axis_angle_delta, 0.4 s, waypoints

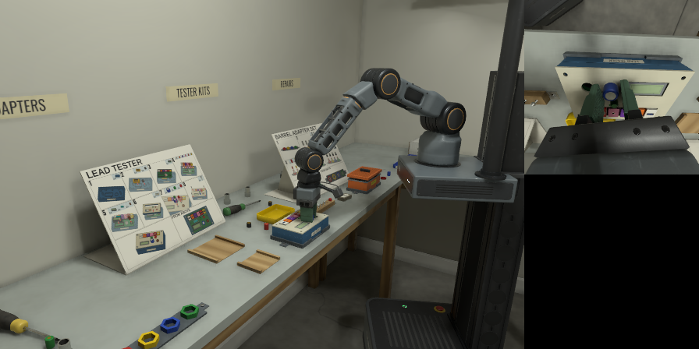R 515 287 60, -2 1 -100, 24 97 0, 29. Base. Camera 479 1469 540, 15 -95 -28, -99 -16 -1

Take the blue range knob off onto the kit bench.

position: 0.0 0.0 0.0; gripper: 0.0
